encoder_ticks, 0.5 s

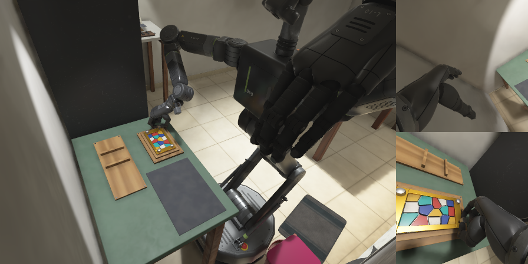R joints 90 63 -124 134 -153 82 -62, 361 -287 26, 3 -2 -100, 86 -50 3, 1, tips 15 35 106, 19 57 107, 6 45 62, -10 43 56, -22 42 51. L joints -17 138 45 60 122 -87 7, 455 400 578, 0 0 -100, -100 0 0, 96, tips 15 12 123, 21 -106 124, 4 -106 125, -13 -107 122, -28 -104 102. Torso joints 343. Base. Camera 689 528 756, -43 -63 -65, -85 52 6
3075,2761,636,3573,308,2976,1342,1,15,35,106,19,57,107,6,45,62,-10,43,56,-22,42,51,1852,3617,2555,2727,3435,1060,2123,96,15,12,123,21,-106,124,4,-106,125,-13,-107,122,-28,-104,102,343,0,0,2048

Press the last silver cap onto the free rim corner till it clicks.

3067,2756,635,3567,301,2973,1346,0,17,44,102,20,47,102,6,45,62,-10,43,57,-22,42,51,1851,3617,2555,2728,3434,1060,2123,96,15,12,123,21,-106,124,4,-106,125,-13,-107,122,-28,-104,102,343,0,0,2048
